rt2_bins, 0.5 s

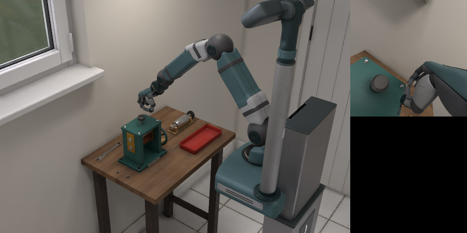R 675 -58 213, 0 1 -100, 99 -13 0, 2, tips 18 33 105, 18 58 107, 7 44 66. Base. Camera -524 1267 1266, 52 -67 -52, -79 -62 0

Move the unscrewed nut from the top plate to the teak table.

0 37 133 131 127 127 127 255 128 130 128 128 127 128 128 128 127 128 128 128
